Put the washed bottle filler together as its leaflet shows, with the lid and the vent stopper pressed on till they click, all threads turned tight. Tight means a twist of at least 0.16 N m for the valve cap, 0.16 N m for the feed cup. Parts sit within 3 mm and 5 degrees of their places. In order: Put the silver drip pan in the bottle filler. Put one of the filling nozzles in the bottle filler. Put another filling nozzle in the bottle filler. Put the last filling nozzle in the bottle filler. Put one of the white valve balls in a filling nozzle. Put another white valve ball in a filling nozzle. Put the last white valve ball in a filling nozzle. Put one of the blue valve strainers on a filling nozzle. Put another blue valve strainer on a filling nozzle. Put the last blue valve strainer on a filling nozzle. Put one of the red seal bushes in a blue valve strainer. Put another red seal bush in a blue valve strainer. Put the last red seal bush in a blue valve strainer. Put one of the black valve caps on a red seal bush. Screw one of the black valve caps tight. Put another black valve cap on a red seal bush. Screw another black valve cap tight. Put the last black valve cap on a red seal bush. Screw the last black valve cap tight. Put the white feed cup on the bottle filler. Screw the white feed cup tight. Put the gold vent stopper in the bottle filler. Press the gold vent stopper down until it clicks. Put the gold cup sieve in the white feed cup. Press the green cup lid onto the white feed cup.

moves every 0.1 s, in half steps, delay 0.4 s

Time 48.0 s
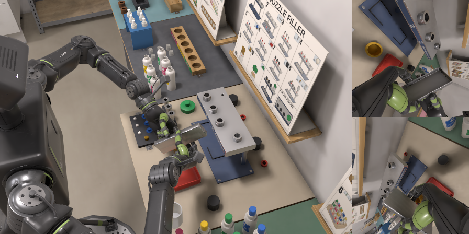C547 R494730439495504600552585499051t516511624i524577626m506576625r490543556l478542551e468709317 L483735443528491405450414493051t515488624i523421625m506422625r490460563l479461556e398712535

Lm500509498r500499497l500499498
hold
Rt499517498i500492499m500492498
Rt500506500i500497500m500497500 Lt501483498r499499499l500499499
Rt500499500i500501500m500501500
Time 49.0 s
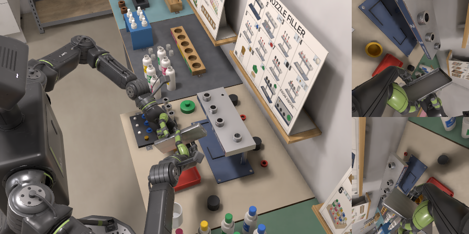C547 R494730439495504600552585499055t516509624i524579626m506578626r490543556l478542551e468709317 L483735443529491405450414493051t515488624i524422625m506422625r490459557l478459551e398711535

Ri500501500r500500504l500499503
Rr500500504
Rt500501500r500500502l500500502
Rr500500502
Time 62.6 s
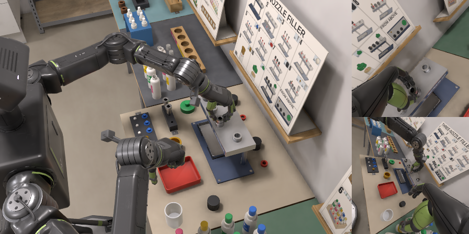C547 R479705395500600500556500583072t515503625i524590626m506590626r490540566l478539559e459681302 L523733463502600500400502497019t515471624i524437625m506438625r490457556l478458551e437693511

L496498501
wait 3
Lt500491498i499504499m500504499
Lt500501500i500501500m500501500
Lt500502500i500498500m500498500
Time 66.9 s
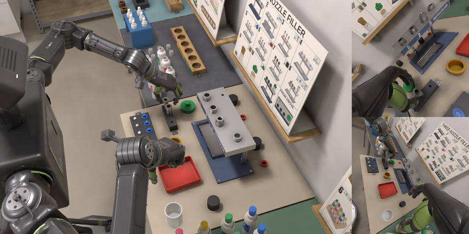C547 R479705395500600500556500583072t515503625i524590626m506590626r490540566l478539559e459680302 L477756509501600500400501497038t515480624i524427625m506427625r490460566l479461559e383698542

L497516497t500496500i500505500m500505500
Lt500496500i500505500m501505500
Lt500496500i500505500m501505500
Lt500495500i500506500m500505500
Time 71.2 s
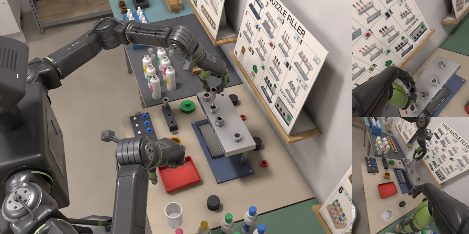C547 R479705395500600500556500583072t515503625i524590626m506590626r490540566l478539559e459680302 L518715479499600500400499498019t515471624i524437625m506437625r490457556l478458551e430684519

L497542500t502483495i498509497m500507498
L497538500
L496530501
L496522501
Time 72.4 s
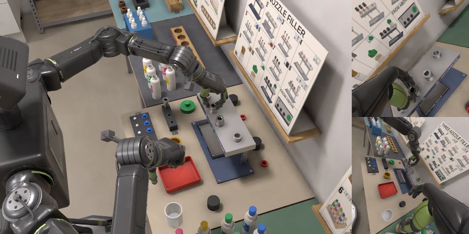C547 R479705395500600500556500583072t515503625i524590626m506590626r490540566l478539559e459680302 L518733479499600500400499498019t515471624i524437625m506437625r490457556l478458551e429692520

Lt500504500i500496500m500496500
Lt500506500i500492500m500492500r500501502l500501501
Lt500505500r500504503l501503503
Lt501502500i500496500r500501505l500501504
L499498501r500501504l500501503
Lr500499505l500499504
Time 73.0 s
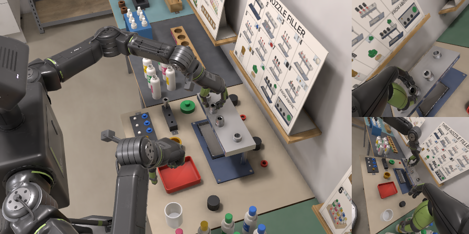C547 R479705395500600500556500583072t515503625i524590626m506590626r490540566l478539559e459680302 L518732479499600500400499498026t514475624i524434626m506434626r490457556l478458551e429692520

L499496501l501501504
L494484503t500502500i500498500m500498500r500500503l501501504
L488464508r500500502
L472458525i500499500e477480523
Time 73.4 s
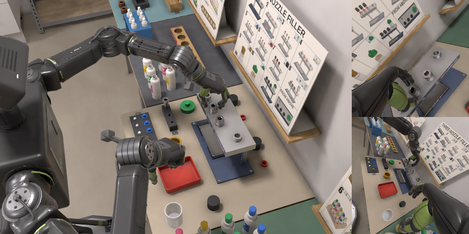C547 R479705395500600500556500583072t515503625i524590626m506590626r490540566l478539559e459680302 L518732479499600500400499498035t515478624i524428626m506428626r490459562l478460556e429692520

L446466548r500501501e448484544
L424488565499500499500e426496558
L414514572
L414536569
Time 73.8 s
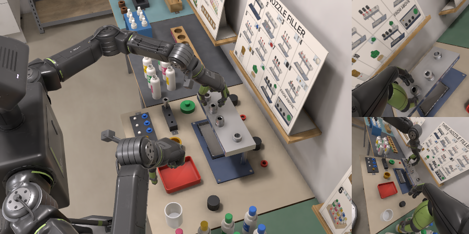C547 R479705395500600500556500583072t515503625i524590626m506590626r490540566l478539559e459680302 L516728480499600500400499498038t515479624i524427626m506426626r490459565l479461559e427690522

L420552563500500500500
L424562562
L428564564
L431564564
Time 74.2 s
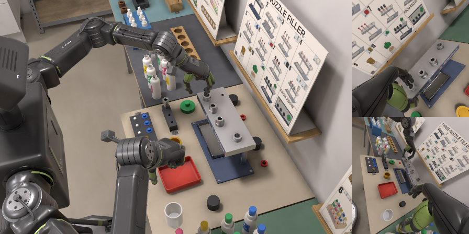C547 R479705395500600500556500583072t515503625i524590626m506590626r490540566l478539559e459680302 L501728494500600500400500497038t515479624i524427626m506426626r490460566l479461559e408691535

L431566564
L442564552
L458560537
L476542519
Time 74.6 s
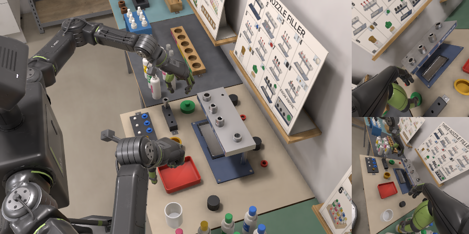C547 R479705395500600500556500583072t515503625i524590626m506590626r490540566l478539559e459680302 L485741508500600500400500497038t515480624i524427626m506426626r490460566l479461559e388696541

hold
L497502500
hold
hold
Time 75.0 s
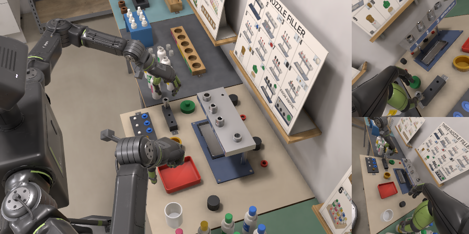C547 R479705395500600500556500583072t515503625i524590626m506590626r490540566l478539559e459680302 L474756519500600499400500497038t515480624i524427626m506426626r490460566l479461559e378697542

hold
hold
L500496497
hold
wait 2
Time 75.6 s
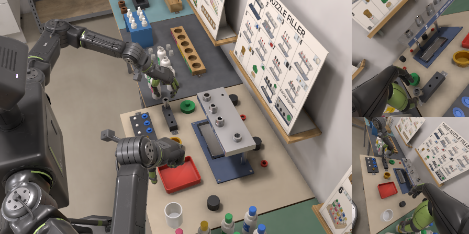C547 R479705395500600500556500583072t515503625i524590626m506590626r490540566l478539559e459680302 L474756519500600499400500497038t515480624i524427626m506426626r490460566l479461559e377697542

L499510499501500499500
L497522497t500495500i500506500m500506500e503498500
L497528497
L500522500t500495500i500506500m500506500
L499516499t500496500i500506500m500506500
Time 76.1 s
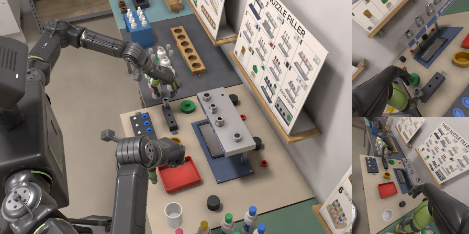C547 R479705395500600500556500583072t515503625i524590626m506590626r490540566l478539559e459680302 L474757519500600500400500497038t515480624i524427626m506426626r490460566l479461559e378698542

L499504499t500496500i500506500m500506500
Lt500496500i500506500m500506499
Lt500501500i500502500
Lt500493498i499504498m500503498
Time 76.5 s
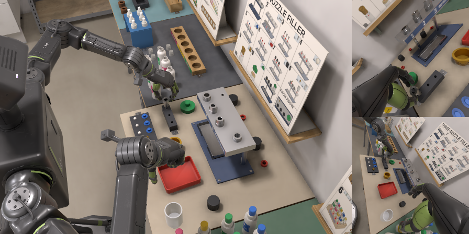C547 R479705395500600500556500583072t515503625i524590626m506590626r490540566l478539559e459680302 L474762518500600500400500497026t515474624i524433626m506433626r490460566l479461559e379698542

Lt501486496i499506498m500505498r500500497l500500498
Lt502480494i498508497m500507497l501500497
Lt502482495r500500497
L499494499i498509497m500508497r500500497l501499497
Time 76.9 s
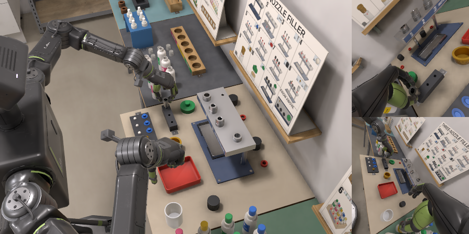C547 R479705395500600500556500583072t515503625i524590626m506590626r490540566l478539559e459680302 L474762518500600500400500497022t515474625i524438626m506438626r490460566l479461559e379698542

L499484499r500500497
L499470499r500500497l500500498
L499460499r500500497l500500498
L500454497
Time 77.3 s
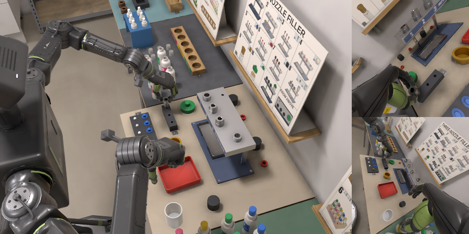C547 R479705395500600500556500583072t515503625i524590626m506590626r490540566l478539559e459680302 L474762518500600500400500497019t515471624i524438625m506438625r490460563l479461557e379698542

L512438489r500499498l500499498
L527426482
L544414471
L556410463t501483495r499499499l500499499
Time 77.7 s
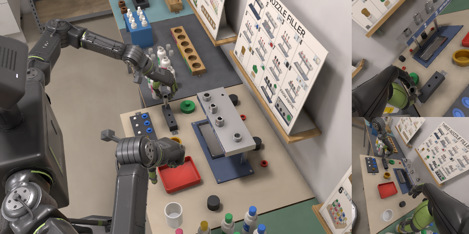C547 R479705395500600500556500583072t515503625i524590626m506590626r490540566l478539559e459680302 L474756518500600500400500497019t515472624i524438625m506438625r490460559l479461554e378696542

L562410458501500501500
L563408457e585470481
L565412455r500499499l500499499e585462472
L568416456500500500500e585466467
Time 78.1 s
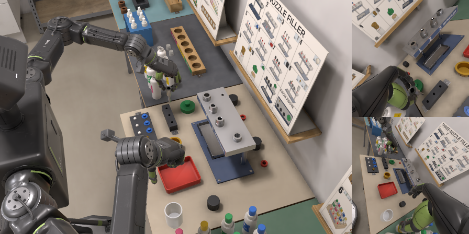C547 R479705395500600500556500583072t515503625i524590626m506590626r490540566l478539559e459680302 L481740514500600500400500497019t515472624i524438625m506438625r490459557l479460552e387694541

L575430455
L578446455
L567472461
L551494473500500497500
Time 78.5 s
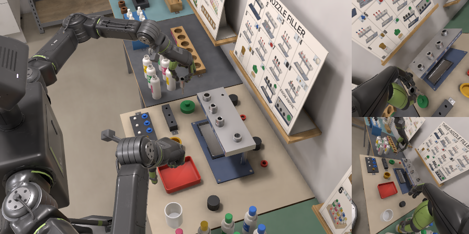C547 R479705395500600500556500583072t515503625i524590626m506590626r490540566l478539559e459680302 L495721505499600500400499497019t515472624i524438625m506438625r490458556l478458551e406687536

L528502486
hold
L497498500
hold
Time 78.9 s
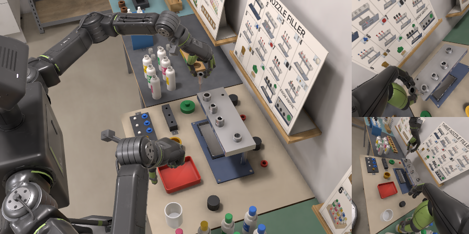C547 R479705395500600500556500583072t515503625i524590626m506590626r490540566l478539559e459680302 L511712496499600500400499498019t515472624i524438625m506438625r490458556l478458551e421684527

L497500500
L497506500500500497500
L497512500499500496500
L497520500
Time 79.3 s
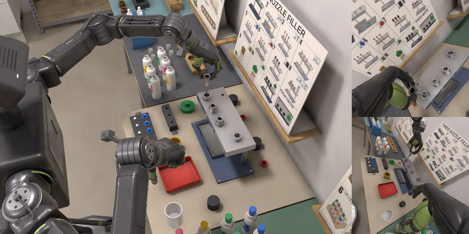C547 R479705395500600500556500583072t515503625i524590626m506590626r490540566l478539559e459680302 L513713495500600500400500498019t515472624i524438625m506438625r490458556l478458551e421684526

L497526500
L497536500
L497542500
L497544500e496514504
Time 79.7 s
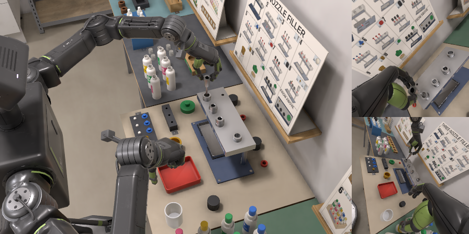C547 R479705395500600500556500583072t515503625i524590626m506590626r490540566l478539559e459680302 L513715494502600500400502498019t515472624i524438625m506438625r490458556l478458551e420686527

L497542500
L497536500
L497530500
L497518500
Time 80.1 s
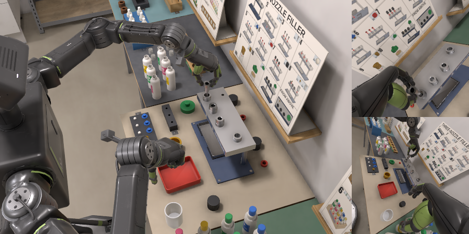C547 R479705395500600500556500583072t515503625i524590626m506590626r490540566l478539559e459680302 L513724495502600500400502498019t515472624i524438625m506438625r490458556l478458551e420689528

L497512500
L497506500
hold
hold
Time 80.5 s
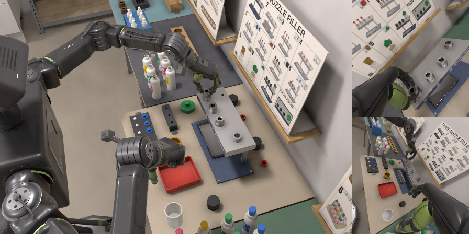C547 R479705395500600500556500583072t515503625i524590626m506590626r490540566l478539559e459680302 L513731495502600499400502498019t515472624i524438625m506438625r490458556l478458551e419692528

hold
hold
Lt501491498i500505499m500504499
Lt500499500i500501500m500501500
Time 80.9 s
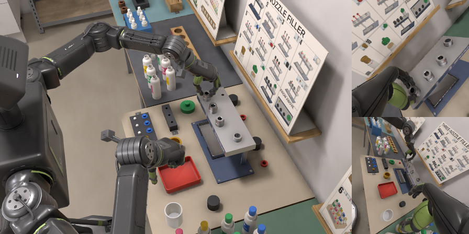C547 R479705395500600500556500583072t515503625i524590626m506590626r490540566l478539559e459680302 L513733495502600500400502498019t515472624i524438625m506438625r490458556l478458551e419693528

L497496500t500502500i500498500m500498500
Lt500504500i499496500m500496500
Lt500507500i500491500m500491500r500501502l500501501
Li500492500m500492500r500503503l501503503
Lt500502500i500496500m500496500r500501506l500501504
Lt500499500r500500504l500501503
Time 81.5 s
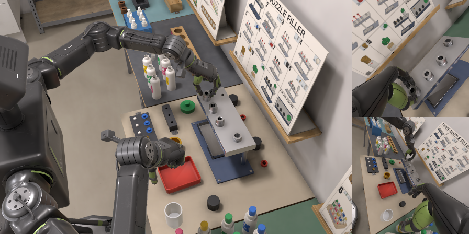C547 R479705395500600500556500583072t515503625i524590626m506590626r490540566l478539559e459680302 L513733495502600500400502498024t515474624i524435626m506435626r490458556l478458551e419693528

Lr500500503l501501505
L499496499r500500502
L499488499r500500502l501500504
L499476501r500500502l500500502
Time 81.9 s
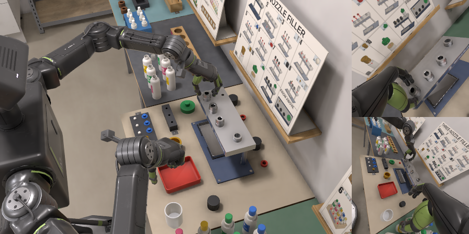C547 R479705395500600500556500583072t515503625i524590626m506590626r490540566l478539559e459680302 L513732495502600500400502498035t515479624i524428626m506428626r490460561l478460555e419693528

L499476501r500500502
L497486500r500500502
hold
hold
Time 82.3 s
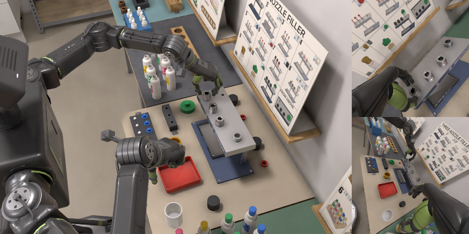C547 R479705395500600500556500583072t515503625i524590626m506590626r490540566l478539559e459680302 L513729495502600500400502498034t515478624i524429626m506429626r490460564l479461559e419692528

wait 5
Lt500501500i500498500m500501499
Lt500508502i499490502m499509495
Lt500520501i496478501m499520479
Lt500528499i494474499m500525461
Lt500526497i494477496m501517462
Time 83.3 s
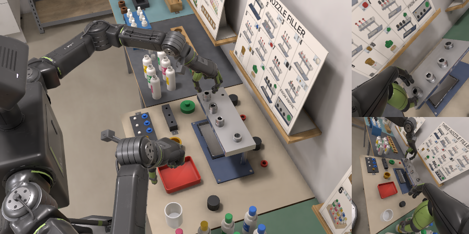C547 R479705395500600500556500583072t515503625i524590626m506590626r490540566l478539559e459680302 L513729495502600500400502498034t515478624i524428626m506429625r490460566l479461560e419691528

Li495487496
Li497495498m501502491
Lm500501494
Lm500500495
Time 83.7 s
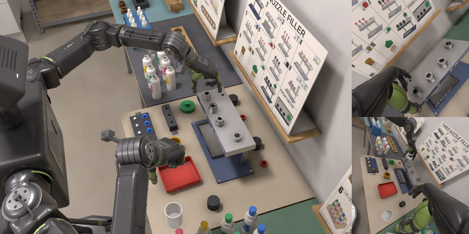C547 R479705395500600500556500583072t515503625i524590626m506590626r490540566l478539559e459680302 L513729495502600500400502498063t515506625i518400626m506456587r490460566l479461560e419691528

L497498500t500499501i500502501
L486498499500504500500t500488501i500517499m500499499
L468498497500508500500
L447500494500516500500t500487501i500513494
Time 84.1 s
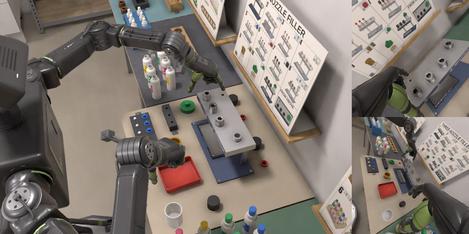C547 R479705395500600500556500583072t515503625i524590626m506590626r490540566l478539559e459680302 L513729495502600500400502498072t515513623i515394624m506457576r490460566l479461560e419691528

L427506493500522500500i501513483
L418516495499526499500t500496498i501511486
L415524498499526499500t500493493i501510491e426504534
L415534501500526500500t501489485i501509498e425506530
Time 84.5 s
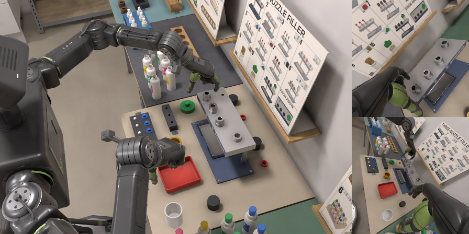C547 R479705395500600500556500583072t515503625i524590626m506590626r490540566l478539559e459680302 L507729494502600500400502504050t515499626i515412622m506456575r490460566l479461560e414692531

L420542504501526501500t501490484i501506499
L425550506500526503500t501491489i501505500
L429554507499524501500t501491495i501504500
L429556507499524501500t501490498
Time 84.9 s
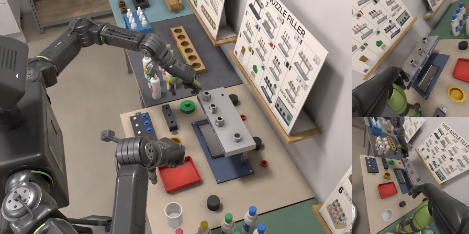C547 R479705395500600500556500583072t515503625i524590626m506590626r490540566l478539559e459680302 L489734494503600500403503523032t516489618i516427608m506456575r490460566l479461560e399694538

L429556507500524503500t500498499
L430556509501524501500t500499499i500504498m500500498r500500499l500499499
L430556509501524501500t500498500i499501500m500500499r500500501l501500500
L429556507500524500500
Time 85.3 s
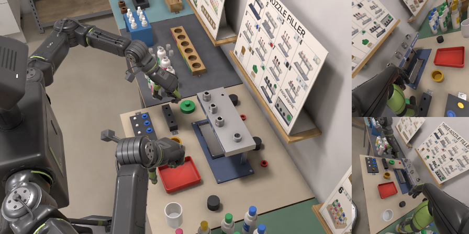C547 R479705395500600500556500583072t515503625i524590626m506590626r490540566l478539559e459680302 L474746495502600499409502540017t517477606i518433608m506456575r490460566l479461560e384696542

L430556509499522501500t501496501i500499501m500500501r500500501l500500501
L433556509500522503500t500498499i500502499r500500499l500500499
L437558508501520501500t500495498i501506498m500500497r500500497l500500498
L453554504500516500500t500499500i500499500m500500501r500500499l501500500
